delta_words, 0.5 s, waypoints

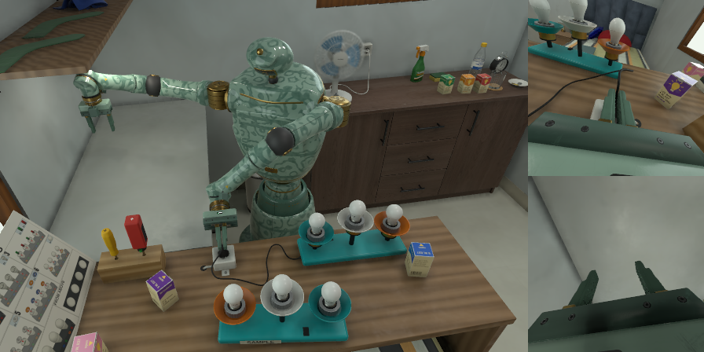R -686 727 1290, 0 100 0, 99 0 14, 66. L -160 865 768, 13 26 -96, -99 0 -13, 6. Base. Camera 949, -2 61 79, 100 3 0

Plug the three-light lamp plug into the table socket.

R near 1 tipaway 0 L left 1 down 10 tipaway 0 close 4 B500500500
